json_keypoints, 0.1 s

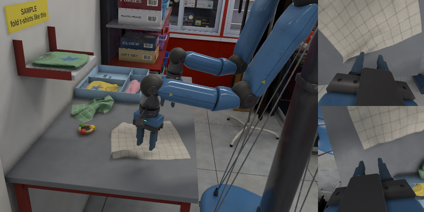R 480 -28 898, 12 2 -99, 96 25 12, 40. L 537 298 884, 3 -2 -100, -92 40 -4, 40. Base. Camera 457 1141 1443, 5 -90 -43, -99 -8 7
{"right": {"points": [466.4, -30.8, 1017.6, 451.3, -35.9, 894.9, 509.3, -21.0, 902.0]}, "left": {"points": [532.9, 300.4, 1004.2, 509.4, 310.3, 883.1, 564.7, 286.2, 885.4]}, "base": [0.0, 0.0, 0.000]}

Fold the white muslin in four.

{"right": {"points": [469.7, -18.5, 1005.7, 451.1, -25.4, 883.6, 508.5, -7.4, 888.8]}, "left": {"points": [501.4, 289.8, 995.9, 475.3, 296.2, 875.1, 533.4, 280.0, 876.8]}, "base": [0.1, -0.1, 0.000]}
